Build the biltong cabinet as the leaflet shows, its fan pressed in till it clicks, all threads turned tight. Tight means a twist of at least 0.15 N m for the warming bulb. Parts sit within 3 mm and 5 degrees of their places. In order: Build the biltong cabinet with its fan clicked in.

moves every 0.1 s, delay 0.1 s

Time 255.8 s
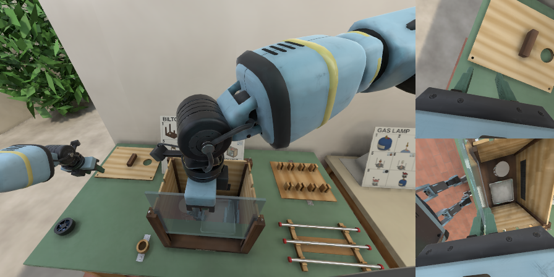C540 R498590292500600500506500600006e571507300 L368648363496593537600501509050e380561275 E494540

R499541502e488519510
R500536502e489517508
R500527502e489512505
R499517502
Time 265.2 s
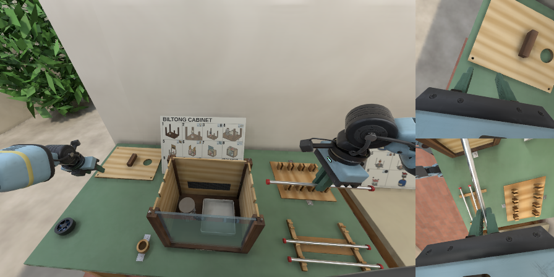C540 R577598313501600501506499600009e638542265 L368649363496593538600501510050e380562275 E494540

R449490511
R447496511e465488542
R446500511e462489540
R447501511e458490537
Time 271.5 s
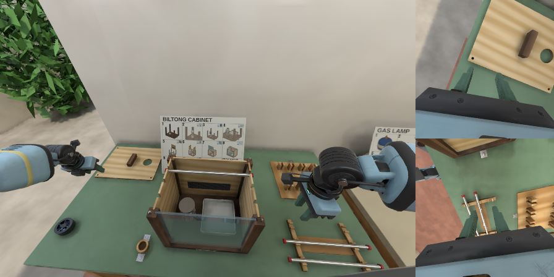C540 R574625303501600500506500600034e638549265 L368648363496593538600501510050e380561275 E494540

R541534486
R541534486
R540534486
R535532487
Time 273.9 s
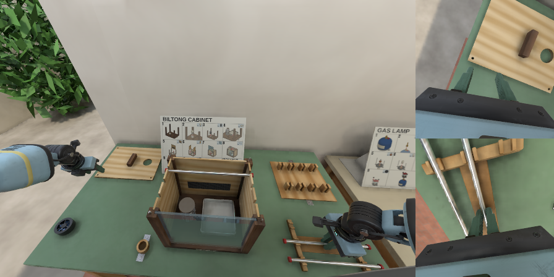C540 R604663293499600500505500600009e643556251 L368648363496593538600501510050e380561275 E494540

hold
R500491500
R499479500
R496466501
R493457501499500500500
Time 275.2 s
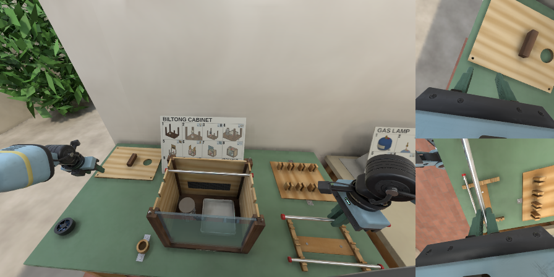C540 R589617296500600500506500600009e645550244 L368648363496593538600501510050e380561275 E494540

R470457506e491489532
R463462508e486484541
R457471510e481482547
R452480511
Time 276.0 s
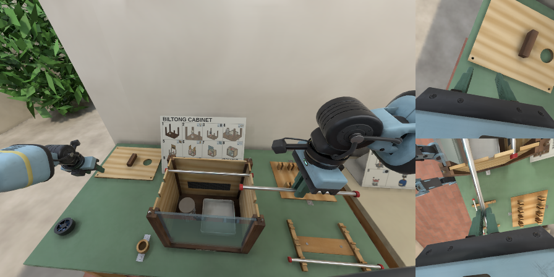C540 R555593304500600500506500600009e628539280 L368648363496593538600501510050e380561275 E494540

R447502512e455493539
R447501512e454495534
R447501512e452495530
R447502512
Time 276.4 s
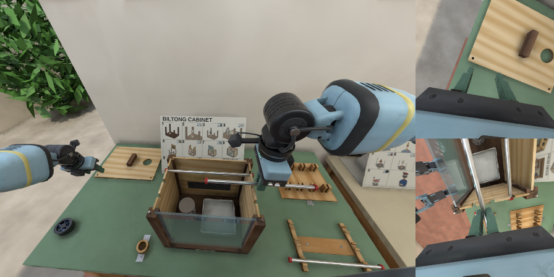C540 R532593309500600500506500600009e608535297 L368648363496593538600501510050e380561274 E494540

R447502512
R448502512
R455507510
R465511508
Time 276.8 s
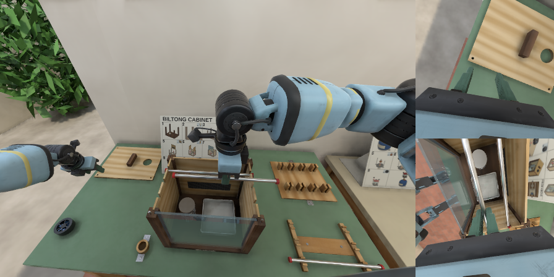C540 R509594314500600499506501600009e586535307 L368648363496593538600501510050e380561274 E494540

R481514505
R494515502
R500509501
R501503500
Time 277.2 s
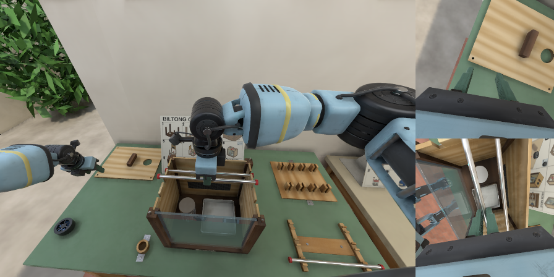C540 R499600316500600500506500600009e576538310 L368648363496593537600501510050e380561274 E494540

hold
hold
hold
R501502500
R501504499500500499500
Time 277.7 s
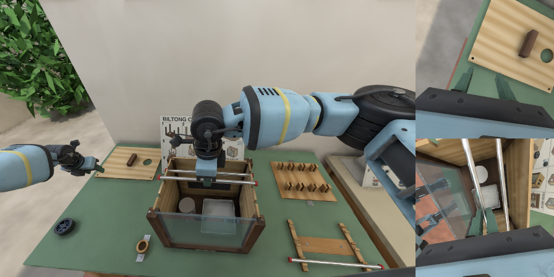C540 R499601316500600500506500600009e576539310 L368648363496593538600501510050e380561274 E494540

R501505499
R500504500500500499500
R500505500
R500505500
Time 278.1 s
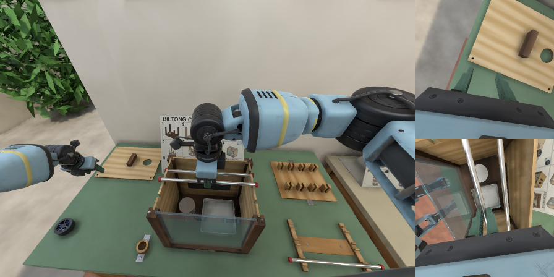C540 R499603316501600500506500600009e576540310 L368648363496593538600501510050e380561274 E494540

R501505500
R500505500
R500505500
R500505500
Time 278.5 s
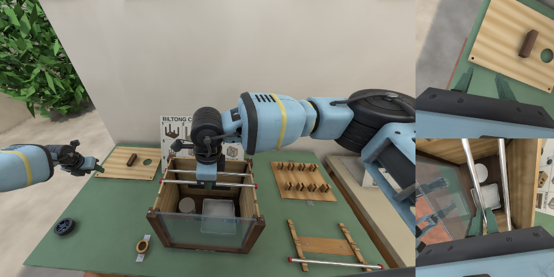C540 R500605316501600500506500600009e576541310 L368648363496593538600501510050e380561274 E494540

R500505500
R500505500
R500504500
R500504500
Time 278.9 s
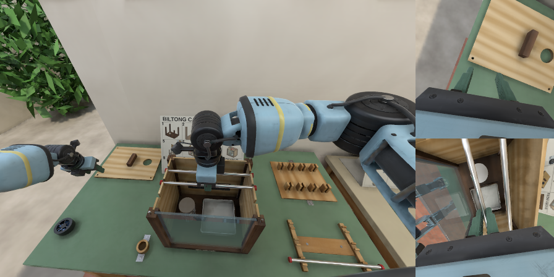C540 R500607316501600500506500600009e576542310 L368648363496593538600501510050e380561274 E494540

hold
R500501500
hold
hold
R500500500500500500517
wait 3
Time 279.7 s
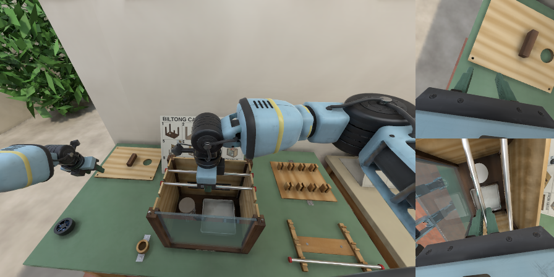C540 R500608316501600500506500600009e576543310 L368648363496593538600501510050e380561274 E494540

hold
hold
hold
hold
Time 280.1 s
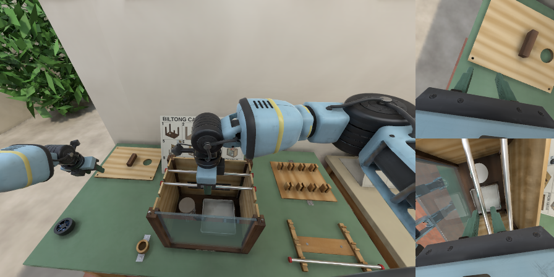C540 R500608316501600500506500600026e576543310 L368648363496593538600501510050e380561274 E494540

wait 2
R500491500e500491499
R500480500
R501471500
R506469499499500500508
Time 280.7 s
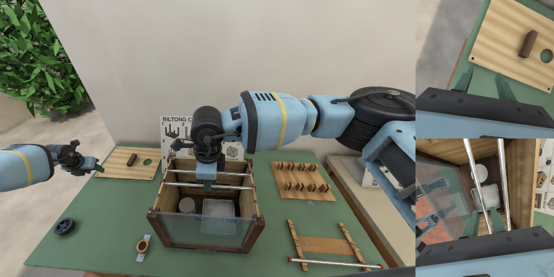C540 R500603316501600500506500600026e576540310 L368648363496593538600501510050e380561275 E494540

R523475498
R540487497500500500500
R550498497
R552504497
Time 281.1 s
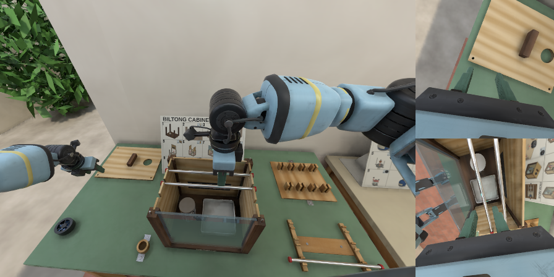C540 R512594315501600500506500600034e586535307 L368648363496593538600501510050e380561275 E494540

R553507496e548505479
R553508496e548504475
R553508496e547505471
R553507496
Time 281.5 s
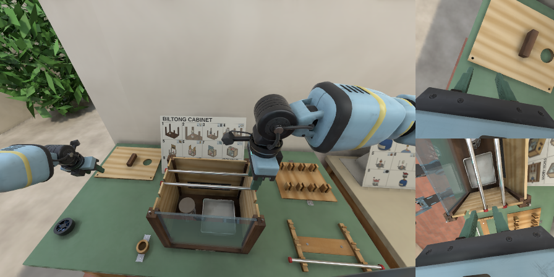C540 R535597313500600500506500600034e607537298 L368648363496593537600501510050e380561274 E494540

R552506493
R550507488
R545512482
R540520478
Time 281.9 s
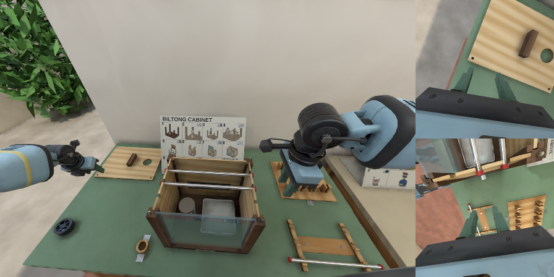C540 R557600310500600500506500600034e626541282 L368648363496593538600501510050e380561274 E494540

R536529478
R533534479
R532537479
R532537479
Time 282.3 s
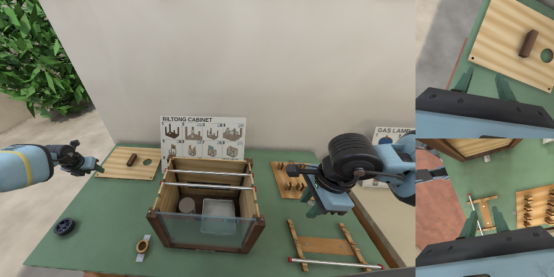C540 R572613300500600500506500600034e638547265 L368648363496593538600501510050e380561274 E494540

R532537479
R532537479
R532537479
R533537479500501499500
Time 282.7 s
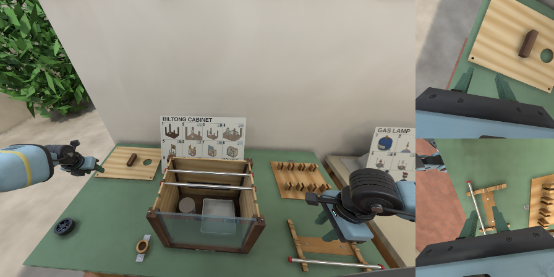C540 R586629291500600500506500600034e644551248 L368648363496593538600501510050e380561274 E494540

R533537479
R532535480
R527533483
R520530487
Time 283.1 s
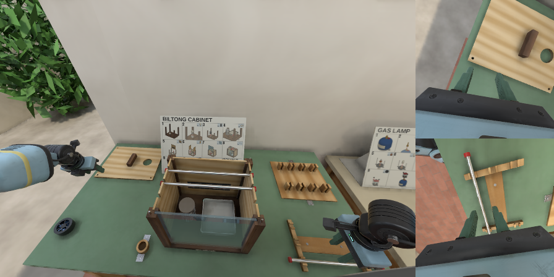C540 R599645282500600499507501600034e646551236 L368648363496593538600501510050e380561274 E494540

R511524493
R505517497
R501509499
hold
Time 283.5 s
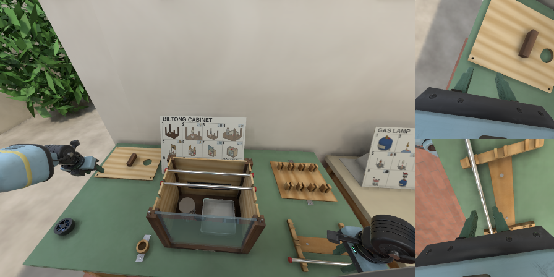C540 R603654279500600499507501600034e646552236 L368648363496593537600501510050e380561274 E494540

R500500500
R500500500500499500500
hold
hold
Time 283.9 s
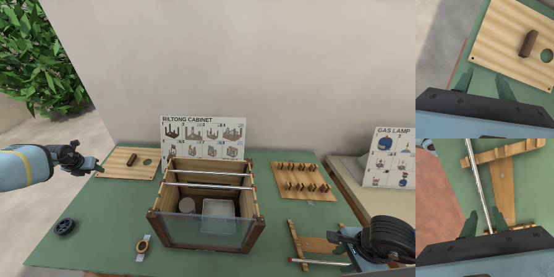C540 R603655279500600500506500600034e646552236 L368648363496593538600501510050e380561274 E494540

R500505500
R499510500
R500514500
R500516501501500500500
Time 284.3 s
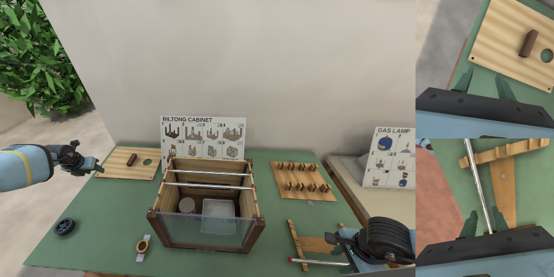C540 R603658280500600500506500600034e646553238 L368648363496593538600501510050e380561274 E494540

R500514501
R500509500
R500504500
hold
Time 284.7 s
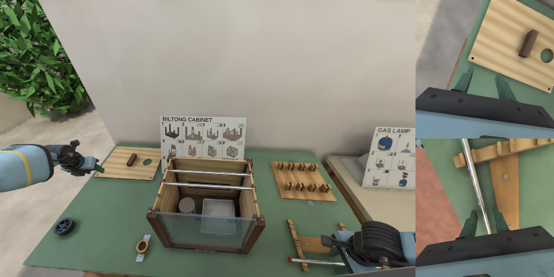C540 R603663280500600500506500600034e645554242 L368648363496593538600501510050e380561274 E494540

hold
R500500500500500500466
R500501500
hold
hold
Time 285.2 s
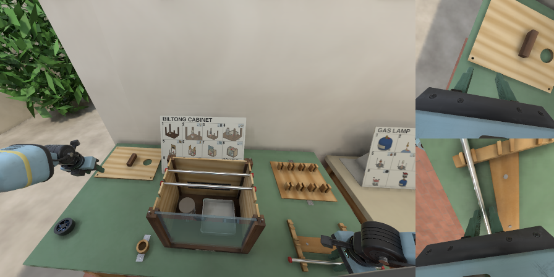C540 R603663280500600500506500600013e645555242 L368648363496593538600501510050e380561274 E494540

hold
hold
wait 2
R500491501
R500480501
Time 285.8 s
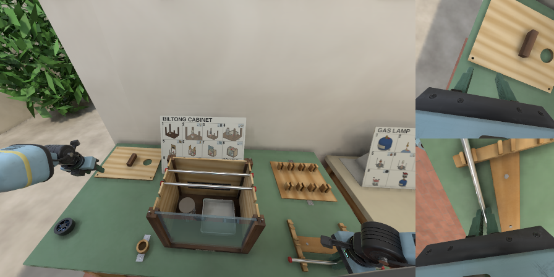C540 R603663279500600500506500600009e645555242 L368648363496593538600501510050e380561274 E494540

R497468501
R493459503
R488454507
R483453511499501501500
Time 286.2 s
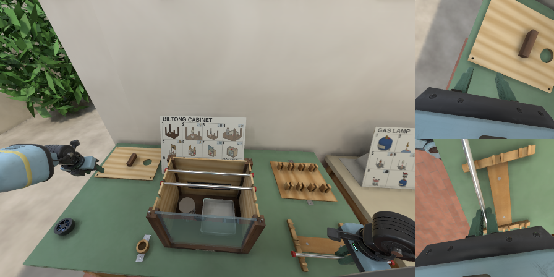C540 R601647281500600501506499600009e646551235 L368648363496593538600501510050e380561274 E494540

R480453513e500500501
R478453514e499502506
R478453514
R478452514
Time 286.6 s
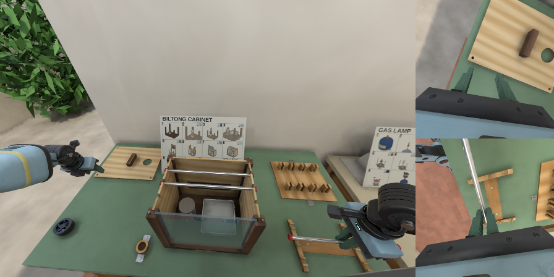C540 R593626286500600500507500600009e647549233 L368648362496593537600501510050e379561274 E494540

R479454513
R479454514
R477455515
R474457516500500501500e491490537
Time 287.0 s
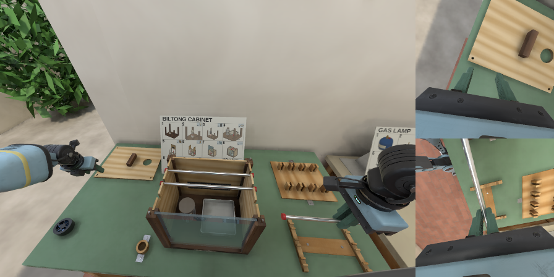C540 R584606292500600500506500600009e645549242 L368648362496593538600501510050e379561274 E494540

R469465520e486486544
R464474524e481485550
R459485526
R456492527
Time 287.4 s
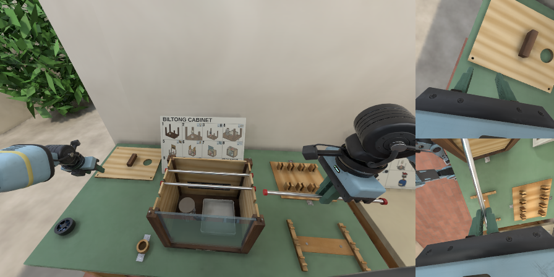C540 R570593301500600500507500600009e640544261 L368649363496593537600501510050e380561275 E494540

R453498523
R452501518
R450502511e462495541
R448502503e460493537
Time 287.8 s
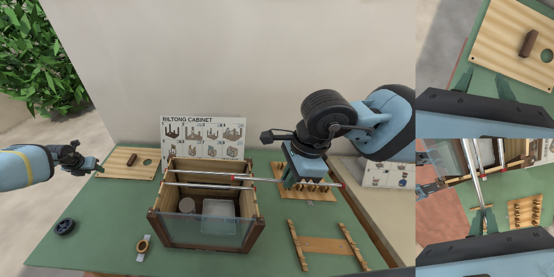C540 R550592310500600500507500600009e625542283 L368648363496593538600501510050e380561275 E494540

R448502497e459494533
R448502493e457496530
R448503492e455496527
R448502491
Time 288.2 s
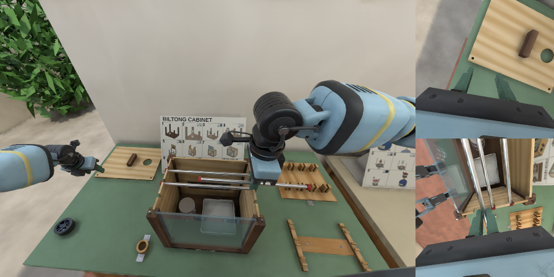C540 R524594308500600500507500600009e602538301 L368648363496593537600501510050e380561274 E494540

R448502491
R450503492
R457507493
R467512495
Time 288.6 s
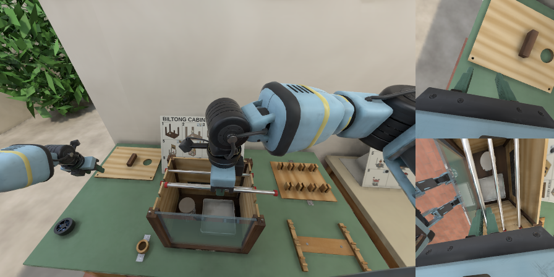C540 R505595305500600500507500600009e585538308 L368648363496593538600501510050e380561274 E494540

R482515498
R494514499
R500509500
R500503500
